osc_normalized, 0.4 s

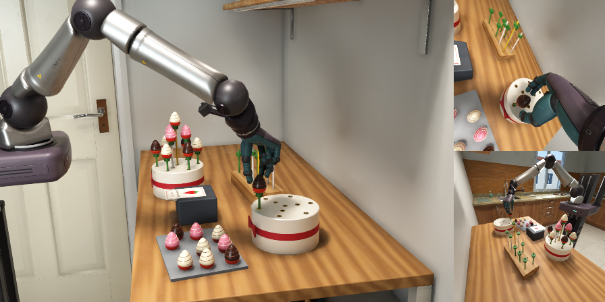R 615 -250 186, 0 0 -100, 79 61 0, 46, tips 15 17 124, 23 77 125, 6 77 125, -10 40 65, -22 40 58. Base. Camera 289 -1302 550, 22 94 -26, 97 -24 -3

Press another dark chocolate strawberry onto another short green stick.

[-0.334, -0.317, -0.108, 0.002, 0.000, 0.000, 0.04, 0.000, 0.000, 0.000, 0.000, 0.000, 0.000, 0.000, 0.000, 0.000, 0.000, 0.000, 0.000, 0.004, -0.006, 0.009, 0.000, 0.000, 0.000]
